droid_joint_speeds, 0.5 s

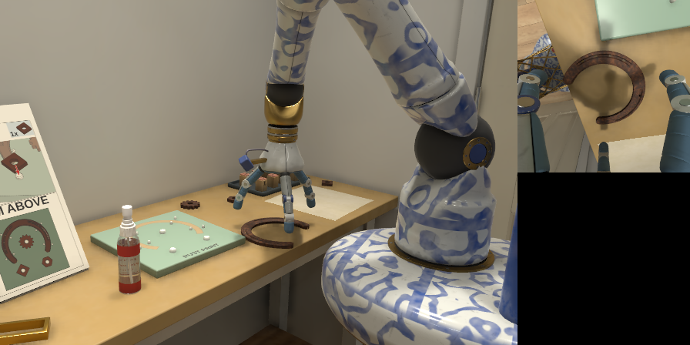R joints -45 34 -69 132 48 45 -5, 380 -76 47, 0 0 -100, 61 -79 0, 142, tips 0 -91 141, 78 45 141, -78 45 141. Torso joints 479. Base. Camera -24 780 383, 45 -85 -26, -88 -48 3

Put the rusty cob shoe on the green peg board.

[0.13, 0.06, 0.16, 0.02, 0.13, -0.09, -0.10, 0.00, 0.000, 0.000, 0.000, 0.000, 0.000, 0.000, 0.000, 0.000, 0.000, 0.000, 0.000, 0.000, 0.000]
